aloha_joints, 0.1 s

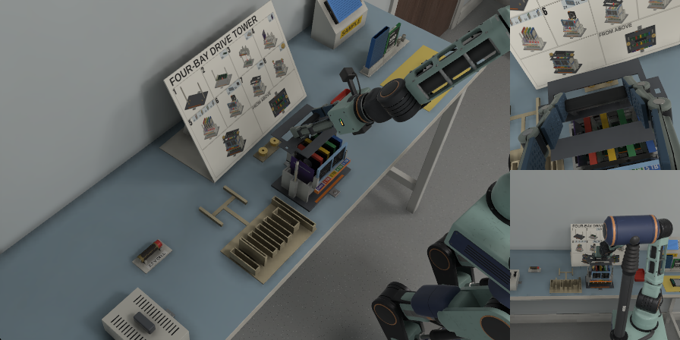R joints 21 13 66 130 93 -35 106, 486 244 186, 70 9 -70, 12 -99 0, 74. Torso joints 278. Base. Camera -147 1064 1212, 45 -46 -76, -68 -73 4
[0.369, 0.218, 1.159, 2.264, 1.629, -0.604, 1.854, 0.54, 0.278, 0.000, 0.000, 0.000]

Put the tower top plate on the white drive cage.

[0.378, 0.175, 1.174, 2.299, 1.638, -0.582, 1.881, 0.47, 0.278, 0.000, 0.000, 0.000]
